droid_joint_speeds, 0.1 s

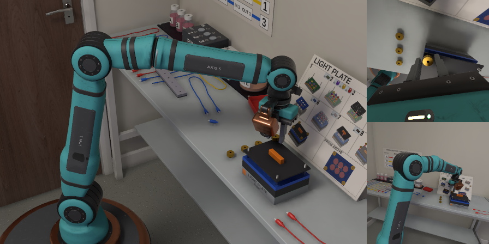R joints 28 7 92 0 82 119, 647 -313 113, -1 0 -100, 55 -84 -1, 33. Base. Camera -118 -1504 1110, 30 77 -56, 93 -37 -2

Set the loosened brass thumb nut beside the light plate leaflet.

[-0.01, -0.01, 0.01, -0.02, -0.03, -0.67, 1.00, 0.000, 0.000, 0.00]
